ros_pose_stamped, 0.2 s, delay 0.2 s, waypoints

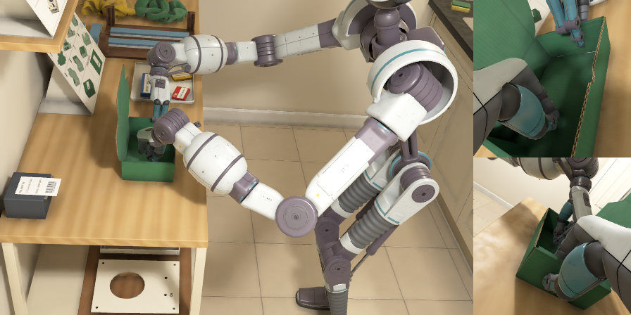R 743 -115 46, 3 31 -95, 5 95 31, 0, tips 22 46 152, 25 69 153, 9 56 79. L 766 56 23, 1 -1 -100, -63 77 -1, 0, tips 18 -51 152, 26 -62 154, 9 -56 79. Base. Camera 721 1583 1246, -12 -78 -61, -99 7 11
right_pose: {position: {x: 0.7428, y: -0.1154, z: 0.0461}, orientation: {x: 0.026, y: 0.987, z: 0.157, w: 0.011}}
right_gripper: {position: 0.0000}
right_thumb: {thumb_x: 0.0225, thumb_y: 0.0459, thumb_z: 0.1520}
right_index: {index_x: 0.0246, index_y: 0.0695, index_z: 0.1532}
right_middle: {middle_x: 0.0086, middle_y: 0.0563, middle_z: 0.0789}
left_pose: {position: {x: 0.7658, y: 0.0561, z: 0.0226}, orientation: {x: -0.337, y: 0.942, z: -0.005, w: 0.004}}
left_gripper: {position: 0.0000}
left_thumb: {thumb_x: 0.0175, thumb_y: -0.0513, thumb_z: 0.1519}
left_index: {index_x: 0.0256, index_y: -0.0620, index_z: 0.1543}
left_middle: {middle_x: 0.0087, middle_y: -0.0560, middle_z: 0.0787}
base: {forward: 0.0000, left: 0.0000, turn_left: 0.000}

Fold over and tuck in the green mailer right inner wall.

right_pose: {position: {x: 0.7440, y: -0.1061, z: 0.0218}, orientation: {x: 0.023, y: 0.988, z: 0.154, w: 0.004}}
right_gripper: {position: 0.0009}
right_thumb: {thumb_x: 0.0225, thumb_y: 0.0449, thumb_z: 0.1520}
right_index: {index_x: 0.0246, index_y: 0.0705, index_z: 0.1532}
right_middle: {middle_x: 0.0086, middle_y: 0.0559, middle_z: 0.0789}
left_pose: {position: {x: 0.7648, y: 0.0571, z: 0.0040}, orientation: {x: -0.333, y: 0.943, z: 0.004, w: -0.003}}
left_thumb: {thumb_x: 0.0253, thumb_y: -0.0839, thumb_z: 0.1366}
left_index: {index_x: 0.0318, index_y: -0.0294, index_z: 0.1367}
left_middle: {middle_x: 0.0087, middle_y: -0.0560, middle_z: 0.0786}
